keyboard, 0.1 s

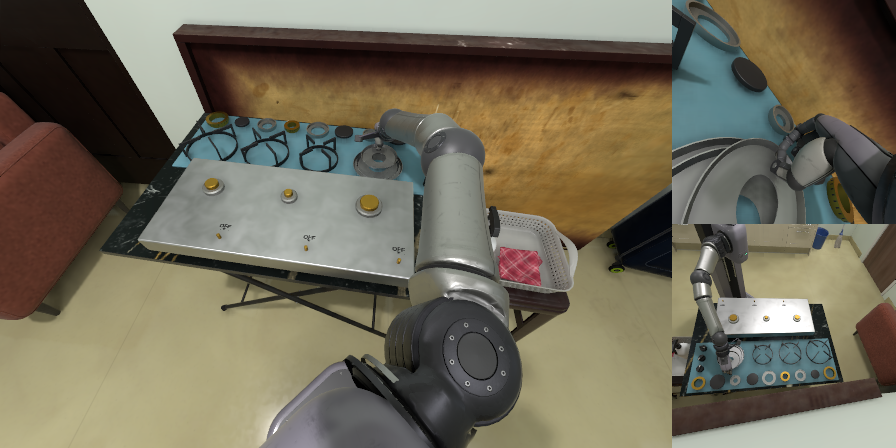R 133 562 699, 0 99 12, 3 -12 99, 0, tips 14 35 90, 16 46 92, 6 37 59, -8 34 53. Base. Head -40 55. Camera 1294, 0 82 57, 100 0 0

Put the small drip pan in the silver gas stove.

> r8 middle 0 0 -2 ring 0 0 -1
